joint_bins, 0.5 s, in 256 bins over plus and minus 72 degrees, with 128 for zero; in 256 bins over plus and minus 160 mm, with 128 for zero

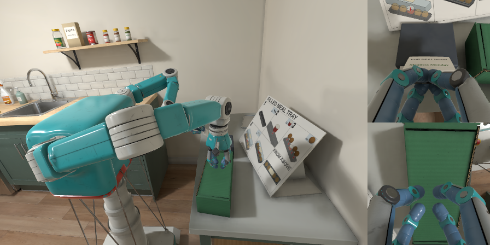R joints 109 42 -97 81 -66 79 112, 519 -129 167, 0 -1 -100, -56 83 -1, 18, tips 0 -16 123, 16 0 123, 0 16 123, -15 0 123. L joints 92 65 -95 141 -153 77 61, 464 185 140, 80 -10 -59, 33 -75 57, 0, tips 0 6 122, 6 0 122, 0 -6 122, -6 0 122. Torso joints 377. Base. Camera 472 -659 584, -11 90 -42, 99 7 -11

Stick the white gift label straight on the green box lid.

128 128 128 128 128 128 128 37 128 128 128 128 128 128 128 128 128 128 128 128 137 91 136 107 139 141 133 0 128 128 128 128 128 128 128 128 128 128 128 128 129 128 128 128
